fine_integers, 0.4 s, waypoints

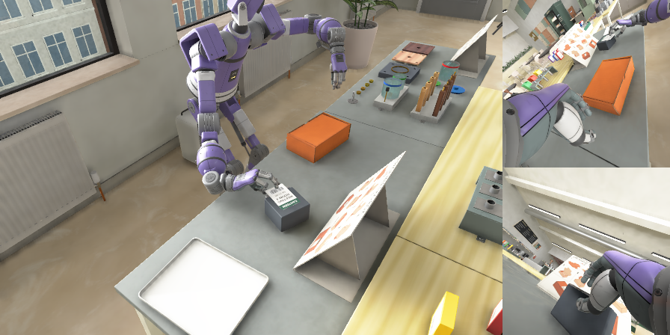R 641 -379 78, 76 45 -47, 40 24 88, 31, tips 15 24 124, 23 70 126, 6 70 125, -10 40 66. L 450 271 191, 0 0 -100, -76 64 0, 28, tips 15 -25 124, 23 -68 125, 7 -68 125, -10 -40 66. Base. Camera 1268 -1080 925, -57 54 -62, 71 70 -3
64109,-37941,7767,11541,20169,12191,3094,1462,2390,12393,2337,6965,12557,618,7004,12505,-986,4045,6581,45026,27079,19117,-13237,28487,64,2763,1520,-2549,12421,2334,-6830,12501,650,-6795,12487,-998,-4024,6571,0,0,0

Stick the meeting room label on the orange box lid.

64549,-38142,7771,11618,20210,12070,3078,1469,2478,12395,2335,6813,12558,617,6913,12508,-984,4045,6591,45003,27082,19139,-13144,28492,11,2762,1523,-2481,12431,2337,-6845,12479,648,-6800,12484,-998,-4043,6503,-30,38,0
